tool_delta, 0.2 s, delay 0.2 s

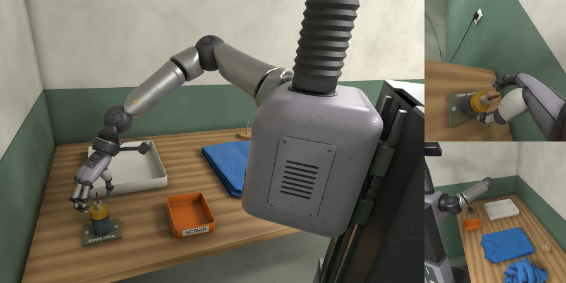R -250 422 528, 0 100 0, -49 0 -87, 60, tips 13 3 104, 20 76 105, 5 76 105, -8 34 56. Base. Camera 526, 3 43 90, 100 -7 0

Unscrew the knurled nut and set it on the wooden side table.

R503499525500500500499t500500500i500500500m500500500r500500500 B500500500
